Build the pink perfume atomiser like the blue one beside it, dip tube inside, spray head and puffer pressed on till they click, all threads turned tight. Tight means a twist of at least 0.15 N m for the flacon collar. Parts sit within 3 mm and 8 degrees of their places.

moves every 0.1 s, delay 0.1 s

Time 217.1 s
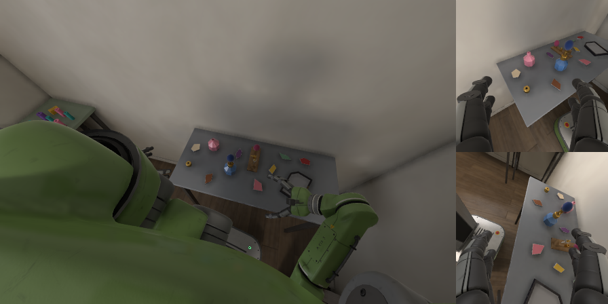C558 R541651295438571534508462592126t518426647i518574647m482574647r482426647e541638216 L421650330560555558569503427126t518574647i518426647m482426647r482574647e456622268

hold
B500503501
B500510503
L499500500 B500520506
L497501501 B499531509
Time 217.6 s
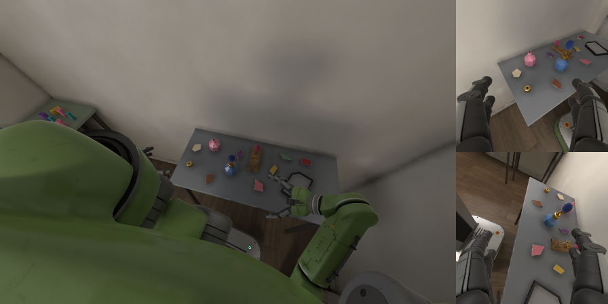C558 R541651296438570534508462592126t518426647i518574647m482574647r482426647e539639217 L420650330559555559569503427126t518574647i518426647m482426647r482574647e454622269

B499541512
R495499501 B499548514
B498554516
B498559517
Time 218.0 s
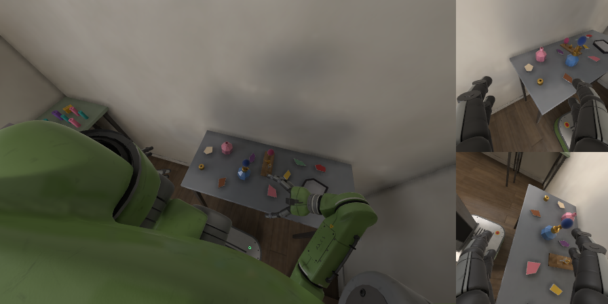C558 R541651295438571534508462592126t518426647i518574647m482574647r482426647e541638216 L421650330560555558569503427126t518574647i518426647m482426647r482574647e455622268

B498562518
B498562519
B498561519
B498558517
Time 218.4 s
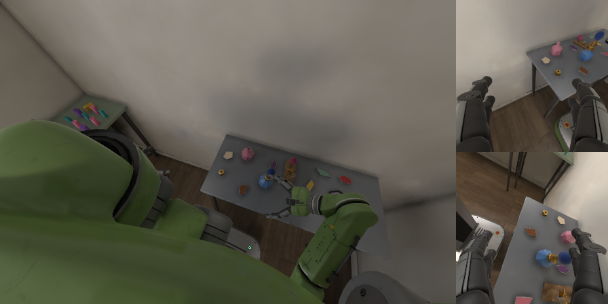C558 R542651295438571534508462592126t518426647i518574647m482574647r482426647e544638214 L421650330560555558569503427126t518574647i518426647m482426647r482574647e459622267

B498554515
B499547514
B499539512
B499530509
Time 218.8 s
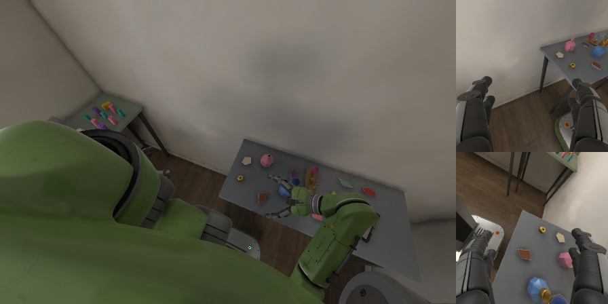C558 R542651295438571534507462592126t518426647i518574647m482574647r482426647e543638215 L422651330560555558569502427126t518574647i518426647m482426647r482574647e458622267

B499521506
B500511503
hold
hold
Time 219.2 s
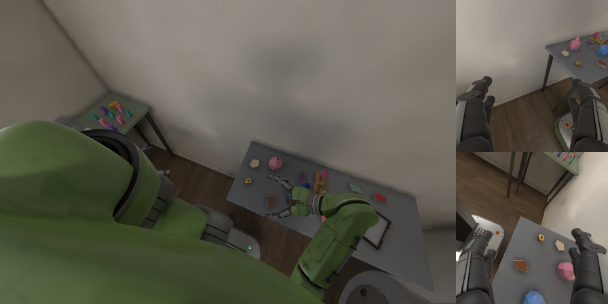C558 R542651295438571534508462592126t518426647i518574647m482574647r482426647e542638216 L422650330560555558569503427126t518574647i518426647m482426647r482574647e458622267

hold
hold
hold
hold
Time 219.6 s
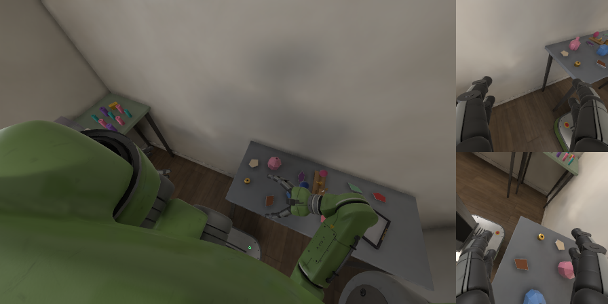C558 R541651295438571534508462592126t518426647i518574647m482574647r482426647e541638216 L421650330560555558569503427126t518574647i518426647m482426647r482574647e455622268

hold
hold
hold
R506500503497503500500t500504500i500496500m500496500r500504500 L501505501503505508500t500496500i500504500m500504500r500496500
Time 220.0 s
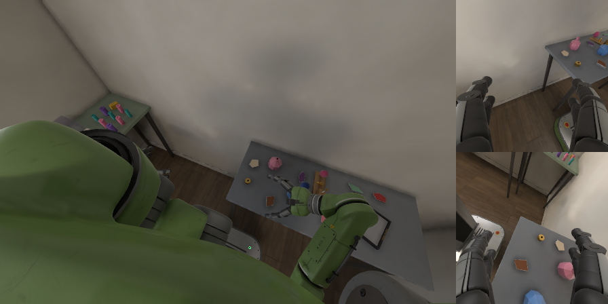C558 R541651295438571534508462592126t518426647i518574647m482574647r482426647e541638216 L421650330560555558569503427126t518574647i518426647m482426647r482574647e456622268

R511500507494507500500t500509500i500491500m500491500r500509500e503498505 L501512504506511516500t500490500i500510500m500510500r500490500e501513500
R516499511491511500500t500512500i500489500m500489500r500511500 L501518507509516522500t500488500i500512500m500512500r500488500e501518500
R519499513489514499500t500510500i500489500m500489500r500511500e506496508 L500522509511520526500t500490500i500511500m500511500r500489500e501520500
R521499515489515499500t500507500i500489500m500489500r500511500e510490514 L501523510511524528500t500493500i500511500m500511500r500489500e502517500
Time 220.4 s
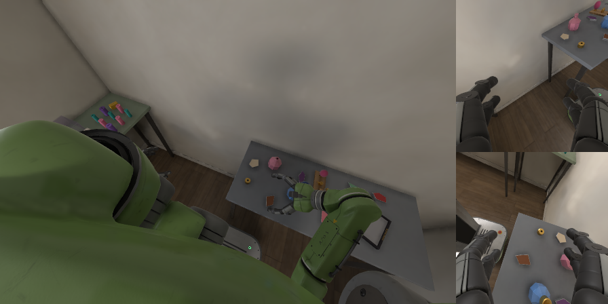C558 R548650300444575534521473594107t518438647i518562647m482562647r482438647e544636220 L421657333554565553547529417107t518562647i518439647m482439647r482561647e456628268

R521500515489516499500t500505500i500489500m500489500r500511500e510490514 L501523510510526529500t500495500i500509500m500509500r500491500e502513500
R522499514489516499500t500505500i500489500m500489500r500511500e510489514 L501522510510527529500t500495500i500504500m500504500r500496500e503510499
R523499513490517499500t500506500i500489500m500489500r500511500e510490514 L501522510510527528500t500494500i500503500m500503500r500497500e504509498
R524499513490517499500t500507500i500489500m500489500r500511500 L500520511509528527500t500494501i500516500m500516500r500484500
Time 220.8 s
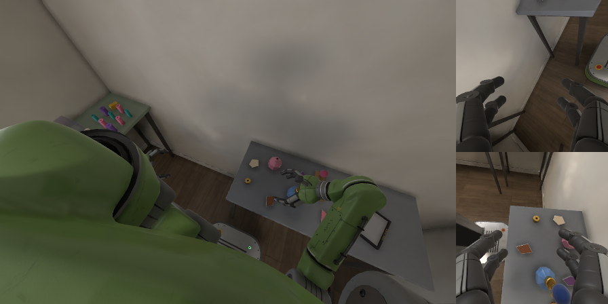C558 R557651306452581533542488590087t518445647i518549647m482549647r482451647e549632226 L421668337542579544496551414093t518555647i518446647m482446647r482554647e457633268

R524499513491517499500t500508500i500489500m500489500r500511500 L500520511508529526500t500502500i500501500m500501500r500499500
R524499512491517499500t500509500i500489500m500489500r500511500 L501518512507530526500t500500499i500498500m500498500r500501500
R525499511492518498500t500509500i500488500m500488500r500512500 L501518512507530525500t500500499
R525499510492518498500t500509500i500489500m500489500r500511500 L500516513506530525500
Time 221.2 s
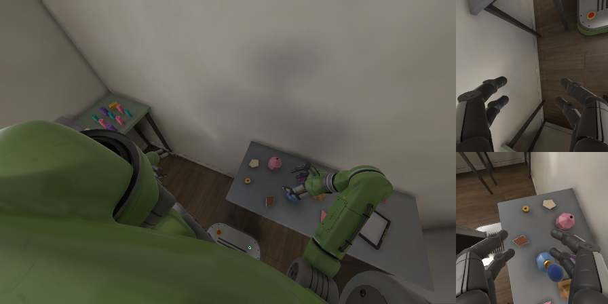C558 R568651312463587533565499576060t518457647i518534647m482534647r482466647e553629233 L420677343527589537437545437088t518553646i518448647m482448647r482551647e458635267

R526499510493518498500t500509500i500494500m500494500r500506500 L500515513506531524500
R528499509493518499500t500512500i500496500m500496500r500504500 L500512514506531524500
R528499508494518499500t500504499i500493498m500493498r500507498 L500510515506531524500
R529499507494519498500t500516496i500475492m500475492r500525492 L500507517506531525500
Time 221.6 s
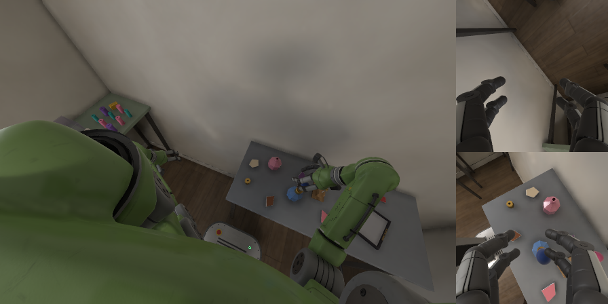C558 R578651316471590532581505559044t518468647i518528647m482528647r482472647e557627239 L420682348513593535407524471089t518553646i518448647m482448647r482551647e459636267

R531499506494519498500t500504500i500500499m500500499r500500499 L501505517506532525500
R532499505495519498500t500510498i500492498m500492498r500508498e512500513 L502503518505532524500e502500497
R533499503496519498500t500497502i500513504m500513504r500487504 L504502518504531524500
R536499501496519498500t500497501 L505501518504531524500
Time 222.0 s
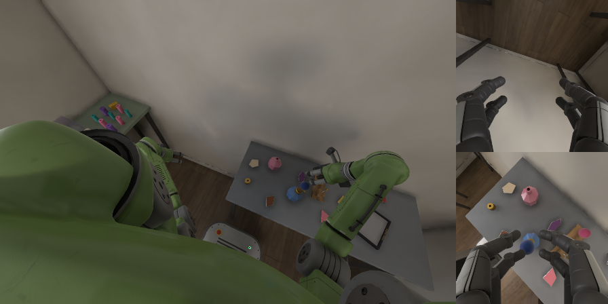C558 R594651319483594531595507531030t518475646i518522646m482522646r482478645e562626244 L420684357494592539404485523089t518552646i518448647m482448647r482551647e459636265

R538499500496519498500i500509502m500509502r500491502 L506499519504531525500
R540500498497519498500 L508497520504531525500
R541501495498519498500 L509495520504531525500
R539503494498519498500 L511493521503530526500
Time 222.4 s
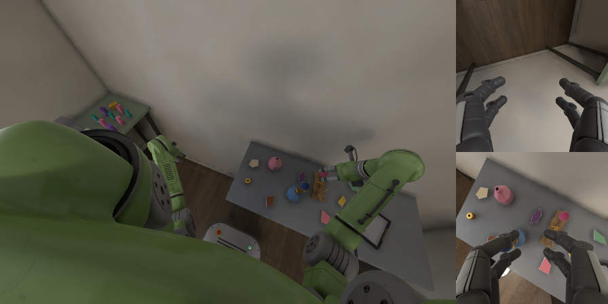C558 R609651319492595530600506507040t518472647i518528647m482528647r482472647e567624248 L422683365483587547430456556089t518552646i518448647m482448647r482551647e459637264

R535506494498519497500 L513491522504529527500
R528512494499519497500e505510502 L517488524505529527500e500500496
R521517495500520497500e501508500 L522484526506529526500e499501496
R514521497500520497500 L530478527509526523500
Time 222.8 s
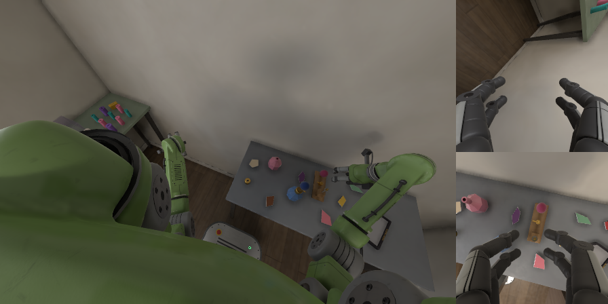C558 R623657317504596528597503475040t518472647i518528647m482528647r482472647e570626249 L430676378474573563487432573089t518552646i518448647m482448647r482551647e459637262

R509524497501519497500 L535474527512523520500
R504527498501519497500 L539473525513519513500
R502529498502519497500 L541471523515516508500
R500528499502518497500 L542472521516514506500
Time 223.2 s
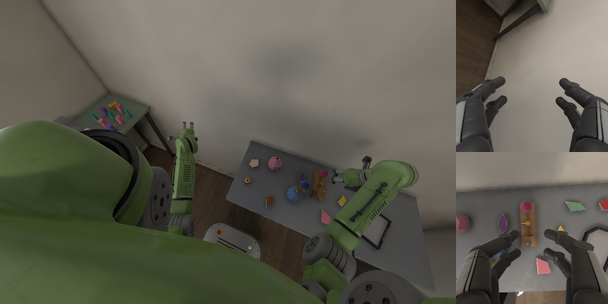C558 R625667317514595527588501453040t518472647i518528647m482528647r482472647e566631246 L445666388479557579516422560089t518552646i518448647m482448647r482551647e458638262

R499526499502516498500 L540478517515513508500
R498519500502512498500e493512495 L531491513511514518500e499501500
R499513499502508499500 L522505509508515529500
R499506499 L514514505505514536500
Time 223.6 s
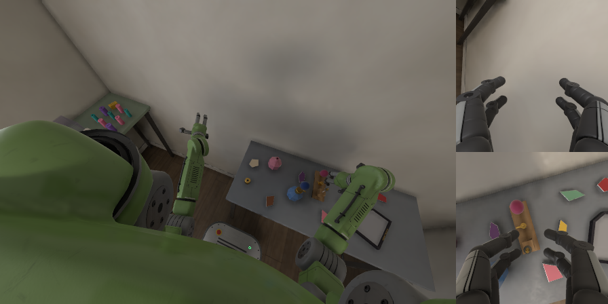C558 R625675317521594527577501437040t518472647i518528647m482528647r482472647e563635243 L459661395484537591553425540089t518552646i518448647m482448647r482551647e458638262

R499502499500501500500 L508519502502512538500
L504522500500509539500
L501523499499508538500
L501522499498507536500
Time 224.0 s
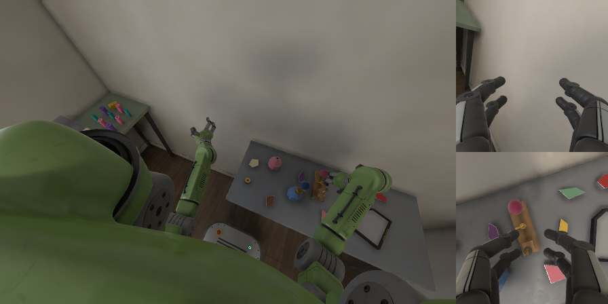C558 R625676316521594526577500437040t518472647i518528647m482528647r482472647e563635243 L461669396479529593586461532089t518552646i518448647m482448647r482551647e457641262

L500520499498505533500
L500515499499503525500
L499509499499502517500
L499504499499501509500
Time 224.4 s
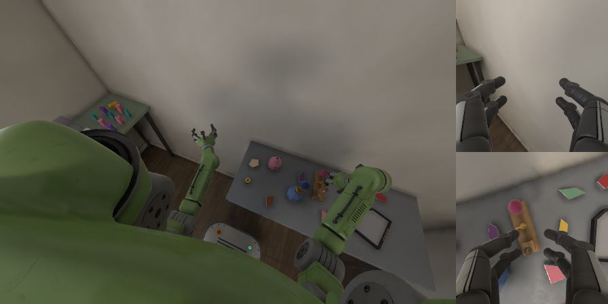C558 R625676316521594526577500437040t518472647i518528647m482528647r482472647e563635243 L461676396474523594596497527089t518552646i518448647m482448647r482551647e458643264

L499501500
hold
L499500499500500500500
hold
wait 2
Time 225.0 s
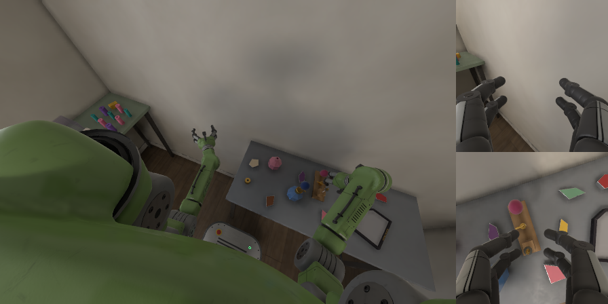C558 R625676316521594526577500437040t518472647i518528647m482528647r482472647e563635243 L461676396474522594596500527089t518552646i518448647m482448647r482551647e458643265

hold
hold
R499499499 L499498499
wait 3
R494507500500501499500 L500500499
R489513500
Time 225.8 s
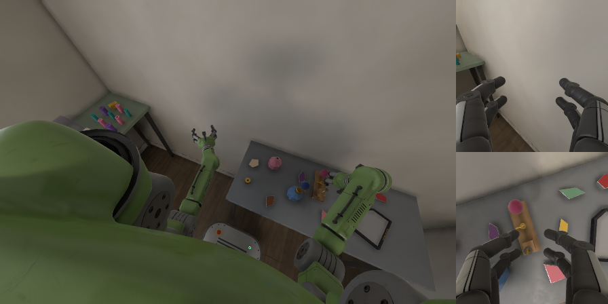C558 R625676316521594526577500437040t518472647i518528647m482528647r482472647e562635243 L461676396474522594596500527089t518552646i518448647m482448647r482551647e458643264

R490513500
R496508500
hold
R500501499
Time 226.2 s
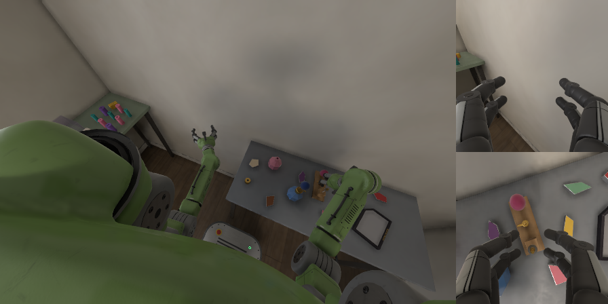C558 R622681317522594526577500436040t518472647i518528647m482528647r482472647e560636242 L461676396474522594596500527089t518552646i518448647m482448647r482551647e458643264

hold
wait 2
R500500500t500505500i500495500m500495500r500505500
R501501500501499500500
R501501500t500505500i500495500m500495500r500505500
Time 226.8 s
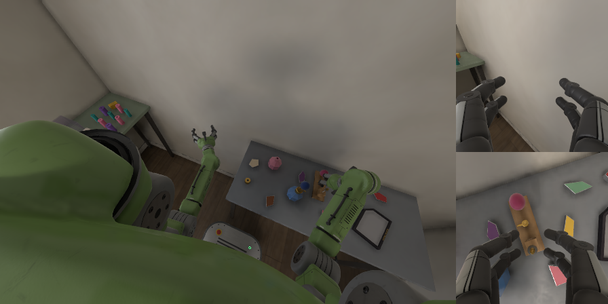C558 R622681317522594526577500436035t518474647i518526647m482526647r482474647e560636241 L461676396474522594596500527089t518552646i518448647m482448647r482551647e458643264

Rt500505500i500495500m500495500r500505500
Rt500505500i500495500m500495500r500505500
Rt500505500i500495500m500495500r500505500
Rt500505500i500495500m500495500r500505500
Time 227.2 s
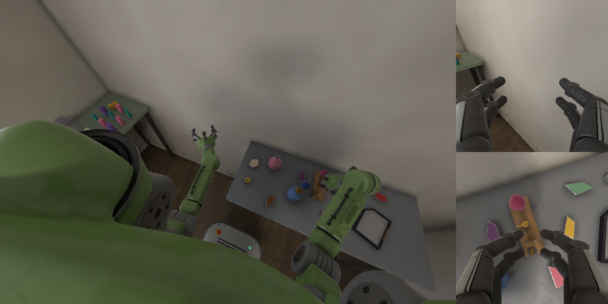C558 R622681317522594527577500437023t518481647i518520647m482520647r482480647e560636241 L461676396474522594596500527089t518552646i518448647m482448647r482551647e458643264

Rt500505500i500495500m500495500r500505500
Rt500505500i500495500m500495500r500505500
Rt500505500i500495500m500495500r500505500
Rt500505500i500495500m500495500r500505500
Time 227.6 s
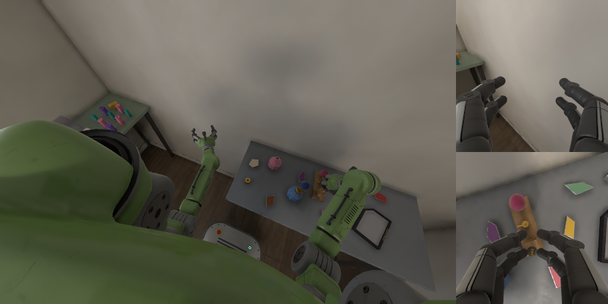C558 R622681317522594527577500437011t518487647i518514647m482514647r482486647e560636241 L461676396474522594596500527089t518552646i518448647m482448647r482551647e458643264

Rt500505500i500495500m500495500r500505500
Rt500505500i500495500m500495500r500505500
Rt500505500i500495500m500499500r500501500
R499499499i500495500m500500499r500500499
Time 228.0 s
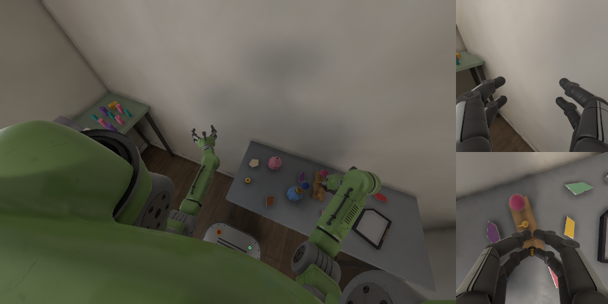C558 R622681317522594527577500437000t518493647i518509647m482511648r482489648e560636241 L461676396474522594596500527089t518552646i518448647m482448647r482551647e458643264

R499498499t500503498i500494497m500492496r500508496
R500496500t500509495i500486492m500482492r500518492
R500494500t500503498i500495497m500491497r500509497
R500485499t500502499i500497499m500493498r500507498
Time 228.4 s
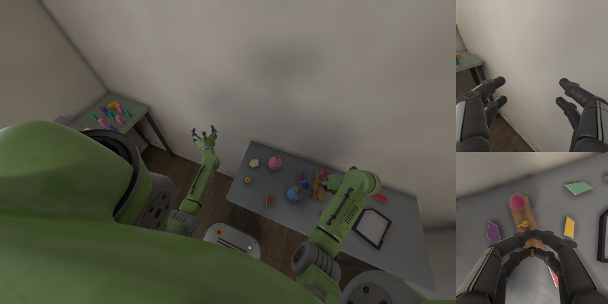C558 R622680317522594527577500437000t518495646i518506646m482511647r482489647e560636242 L461676396474522594596500527089t518552646i518448647m482448647r482551647e458643264

R499474499t500501499i500498499
R498468500
R497468501
R497480501499499501500
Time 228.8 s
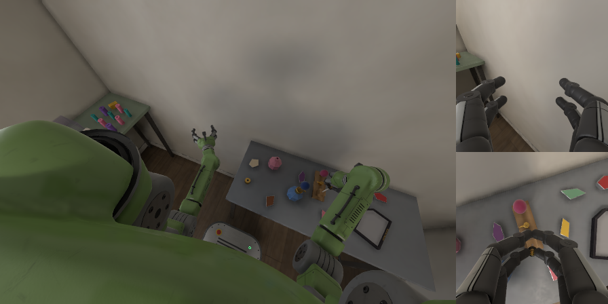C558 R622670317522594527577500437000t518494646i518507646m482511647r482489647e561633243 L461676396474522594596500527089t518552646i518448647m482448647r482551647e458643264

hold
R500499500i500496498
hold
hold
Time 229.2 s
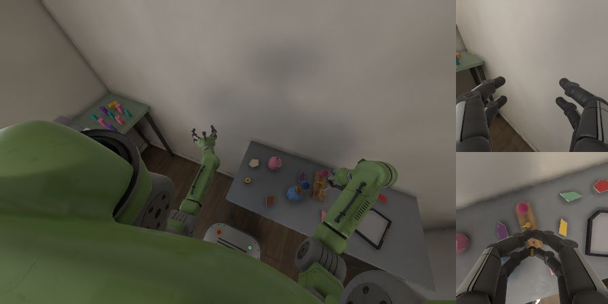C558 R622667318521594527578500437000t518494646i518507646m482511647r482489647e562632244 L461676396474522594596500527089t518552646i518448647m482448647r482551647e458643264

Ri500497499
R493497504500499500500
R479492515500495500500
R466488526500490500500
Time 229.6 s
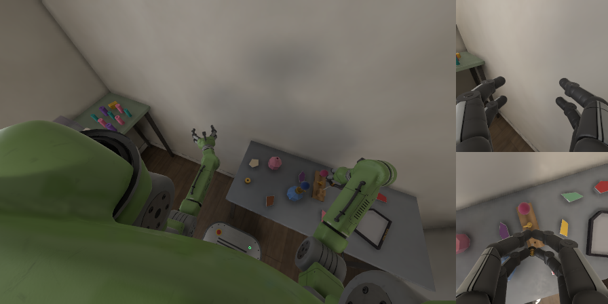C558 R618665320520594527580500440000t518494646i518507646m482511647r482489647e562632245 L461676396474522594596500527089t518552646i518448647m482448647r482551647e458643265

R459488533500488500500
R457490535499487500500
R456491535500487501500
R456492534500487501500
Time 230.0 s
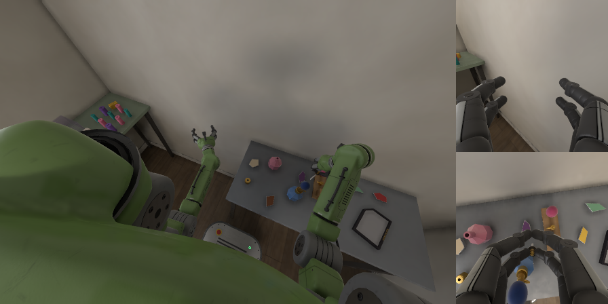C558 R600661334515594529589500455000t518494646i518507646m482511647r482489647e560629250 L461676396474522594596500527089t518552646i518448647m482448647r482551647e458643264

R457492534500487501500
R457491534501487500500
R457492534501487500500
R457494533501488500500
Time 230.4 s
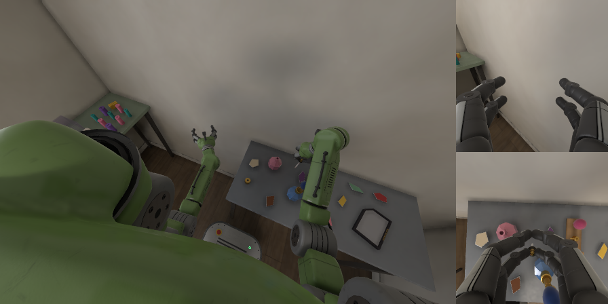C558 R582658349510594532596499472000t518494646i518507646m482511647r482489647e557626259 L461676395474522594596500527089t518552646i518448647m482448647r482551647e458643264

R461495531501489501500
R467498526502490501500
R477503518501493501500
R486505510501496500500
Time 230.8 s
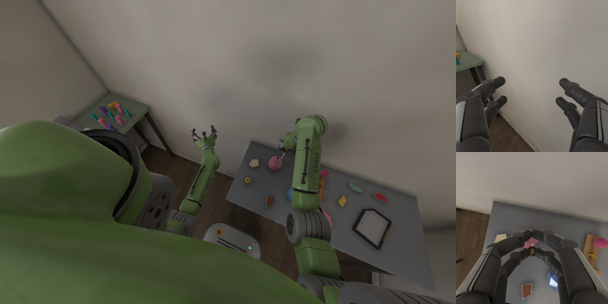C558 R568658360505594533599500485000t518494646i518507646m482511647r482489647e555623266 L461676395474522594596500527089t518552646i518448647m482448647r482551647e458643264

R495503503
R499501499
hold
R500500499
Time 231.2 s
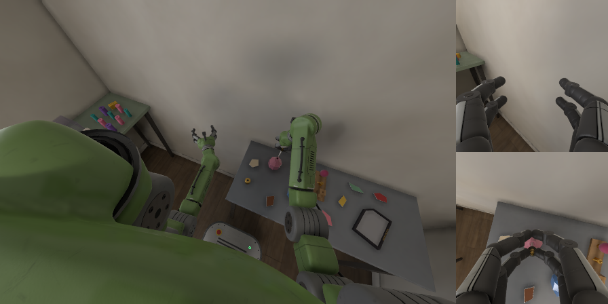C558 R566659361505594534599500487000t518494646i518507646m482511647r482489647e554624266 L461676395474522594596500527089t518552646i518448647m482448647r482551647e458643264

hold
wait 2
R500502498
R501507498
R501522498
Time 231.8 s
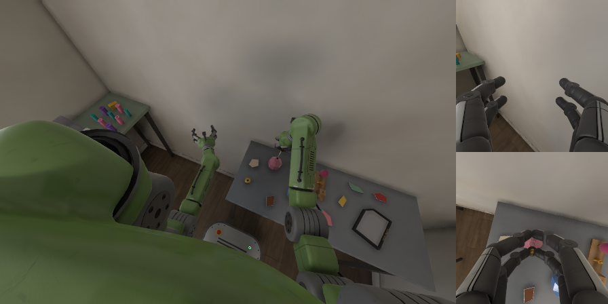C558 R566660361505594534599500487000t518494646i518507646m482511647r482489647e554624266 L461676395474522594596500527089t518552646i518448647m482448647r482551647e458643264

R500536498
R500539498 L500499499
R500532499
R500521499
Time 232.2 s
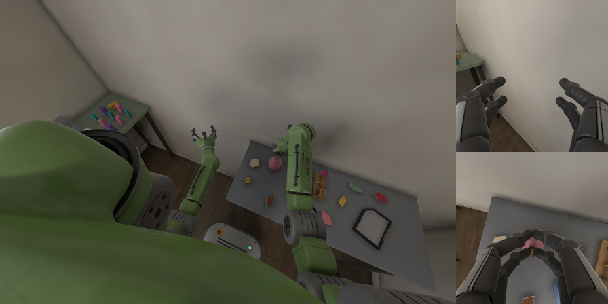C558 R566675361505594534599500487000t518494646i518507646m482511647r482489647e554628264 L461676395474522594596500527089t518552646i518448647m482448647r482551647e458643264

R500512499
R500508499
R500506499
R500504499
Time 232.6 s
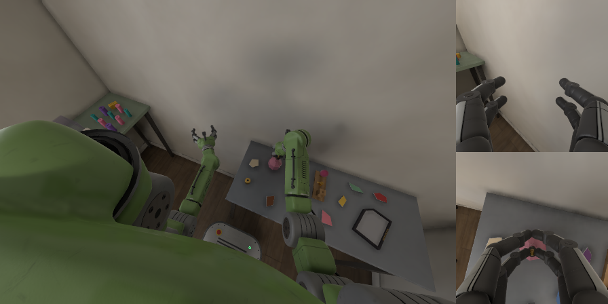C558 R566680361505594534599500487000t518494646i518507646m482511647r482489647e554630263 L461676395474522594596500527089t518552646i518448647m482448647r482551647e458643264

hold
hold
hold
hold
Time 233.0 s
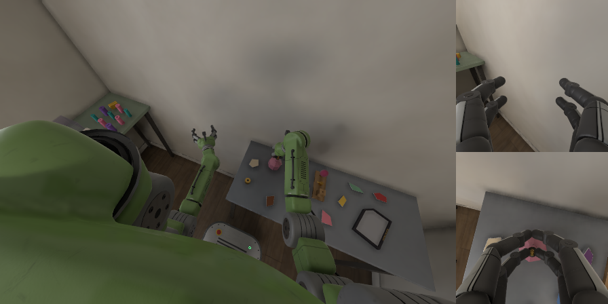C558 R566680361505594534599500487000t518494646i518507646m482511647r482489647e554630263 L461676395474522594596500527089t518552646i518448647m482448647r482551647e458643264

hold
hold
hold
hold
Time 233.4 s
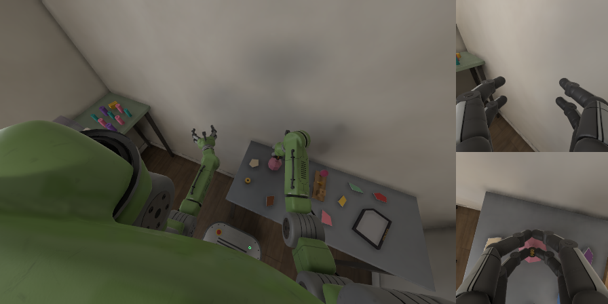C558 R566680361505594534599500487000t518494646i518507646m482511647r482489647e554630263 L461676396474522594596500527089t518552646i518448647m482448647r482551647e458643264

hold
hold
hold
hold
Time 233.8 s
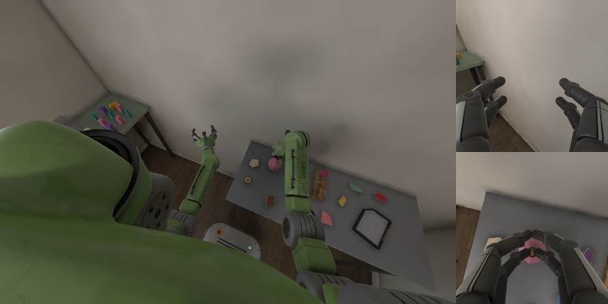C558 R566679361505594534599500487000t518494646i518507646m482511647r482489647e554629264 L461676396474522594596500527089t518552646i518448647m482448647r482551647e458643265

R500501499t500501500i500498499m500494498r500506498
Rt500495500i500504500m500500499r500500499
Rt500487500i500512500m500508499r500492499
Rt500485501i500515501m500512500r500489500
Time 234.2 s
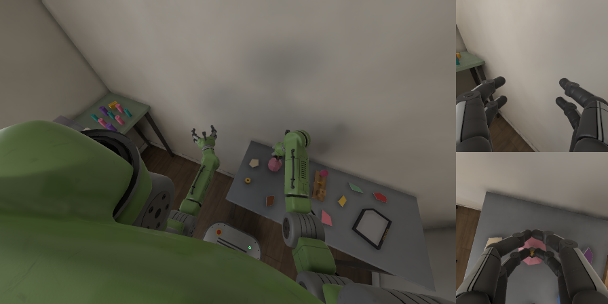C558 R566680361505594534599500487006t518489646i518510646m482512646r482487646e554630263 L461676396474522594596500527089t518552646i518448647m482448647r482551647e458643264

Rm500511500r500489500
R500498499t500495500r500494500
Rm500502500
R500497499500499500500
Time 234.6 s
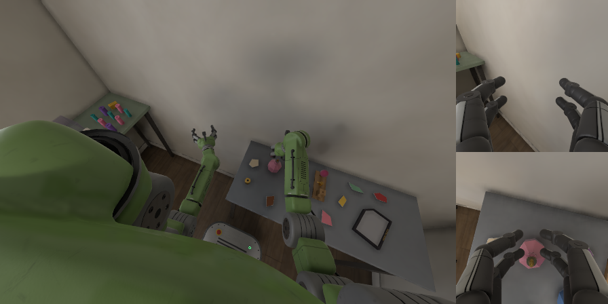C558 R566680361505594534599500487028t518478647i518522647m482523646r482478646e554630263 L461676395474522594596500527089t518552646i518448647m482448647r482551647e458643264

R498488498500497500500
R495480496499493498500
R485486489496479493500
R475499482492464489500
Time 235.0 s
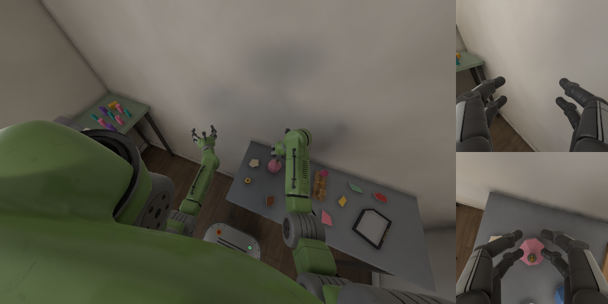C558 R565675359504594533600498495028t518478646i518522647m482523647r482478646e553628262 L461676395474522594596500527089t518552646i518448647m482448647r482551647e458643264

R469510477490455487500
R466513477491451488500
R466515477491450490500
R466516477490449491500
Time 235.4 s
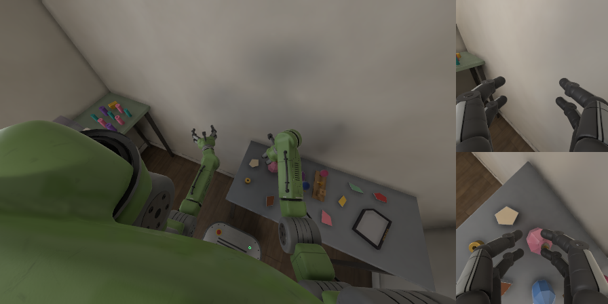C558 R550679349503597522574483565028t518478646i518522647m482523647r482478646e549630259 L461676395474522594596500527089t518552646i518448647m482448647r482551647e458643264

R466517476491449492500e491507495
R466517476491449493500e492509494 Le500501500
R467516476491449495500
R468515478492449496500
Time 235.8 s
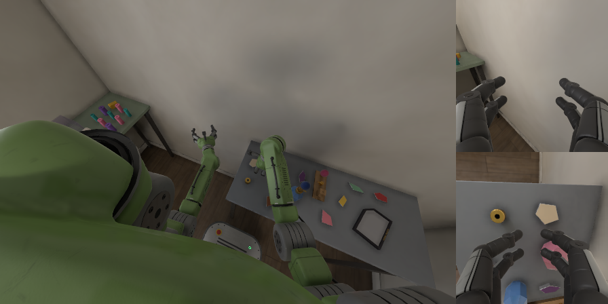C558 R538685340502599512518488597028t518478646i518522647m482523647r482478646e546633256 L461675395474522594596500527089t518552646i518448647m482448647r482551647e458642264

R471516479492453498500
R476515483493459499500
R483512489495469500500
R491510493497479501500
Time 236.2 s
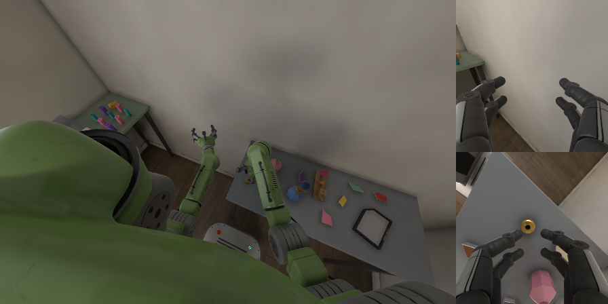C558 R526692332501600502452499588028t518478646i518522647m482523647r482478646e543634256 L461675396474522594596500527089t518552646i518448647m482448647r482551647e458642264

R496505496499489501500
hold
R501500499500499500500
hold
